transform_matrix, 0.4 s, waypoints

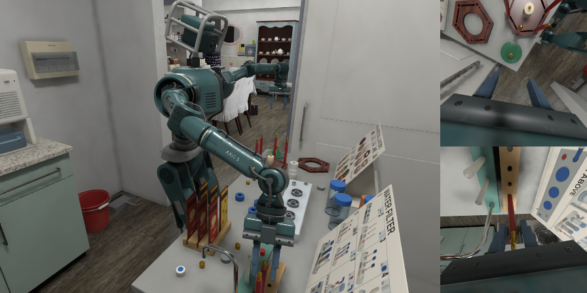R 524 -645 956, 6 -40 -91, 99 14 0, 30. L 360 341 1112, 0 0 -100, -98 -18 0, 60. Base. Camera 592 -1092 1436, -35 86 -37, 93 38 1
right matrix: -0.132 0.990 0.055 0.524 0.903 0.143 -0.404 -0.645 -0.408 -0.003 -0.913 0.956; gripper: 0.030
left matrix: 0.176 -0.984 0.000 0.360 -0.984 -0.176 -0.002 0.341 0.002 0.000 -1.000 1.112; gripper: 0.060
base: 0.000 0.000 0.000

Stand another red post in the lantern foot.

right matrix: -0.132 0.990 0.058 0.524 0.903 0.144 -0.404 -0.645 -0.409 -0.001 -0.913 0.950
left matrix: 0.176 -0.984 0.000 0.359 -0.984 -0.176 -0.002 0.341 0.002 0.000 -1.000 1.112
